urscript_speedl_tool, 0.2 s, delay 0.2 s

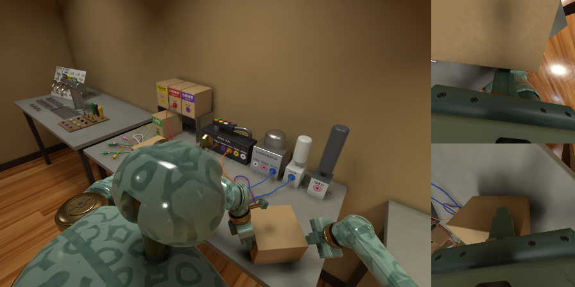R 337 648 454, -25 85 46, 10 49 -87, 0. L 143 656 437, 32 94 -14, 10 -18 -98, 0. Base. Camera 732, 2 51 86, 100 -4 0

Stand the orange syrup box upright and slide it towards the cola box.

speedl(in_tool([-0.010, -0.064, -0.035, 0.00, 0.00, 0.00]), a=5) # right
rq_move(255) # right
speedl(in_tool([0.024, -0.032, -0.064, 0.00, 0.00, 0.00]), a=5) # left
rq_move(254) # left
set_base([0.000, 0.000, 0.00])
